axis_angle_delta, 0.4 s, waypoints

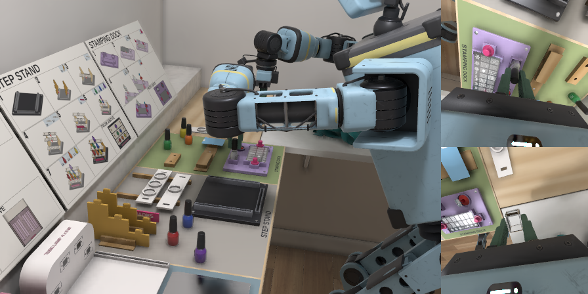R 511 -178 125, 0 1 -100, 30 -95 -1, 28. L 484 78 69, 0 -1 -100, 93 37 0, 17. Base. Camera -77 1273 622, 42 -82 -39, -88 -47 5

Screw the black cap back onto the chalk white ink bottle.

right position: 0.0 0.0 0.0; gripper: 2.3
left position: 0.0 0.0 -0.1; rotation: 0.00 0.00 -1.00 51.3; gripper: 0.0
base: 0.0 0.0 0.0
